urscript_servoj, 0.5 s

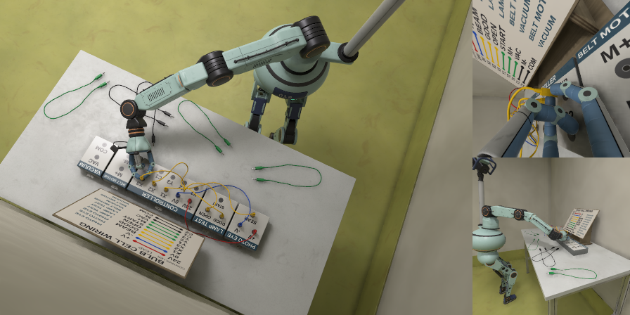R joints 62 82 34 86 73 73, 516 -557 78, 92 24 -32, -35 9 -93, 17, tips 0 28 100, 13 -1 142, -8 3 142. Torso joints 269. Base. Camera 871 -331 1531, -31 8 -95, -9 99 11
servoj([1.0772, 1.4353, 0.6015, 1.5069, 1.2721, 1.2738])
rq_move(225)
set_thumb([0.000, 0.028, 0.100])
set_index([0.013, -0.001, 0.142])
set_middle([-0.008, 0.003, 0.142])
set_torso([0.269])
set_base([0.000, 0.000, 0.0000])

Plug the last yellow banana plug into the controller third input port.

servoj([1.0821, 1.4367, 0.6014, 1.5035, 1.2756, 1.2742])
rq_move(252)
set_index([0.004, 0.002, 0.139])
set_middle([0.001, 0.002, 0.137])
set_base([0.000, 0.000, 0.0001])
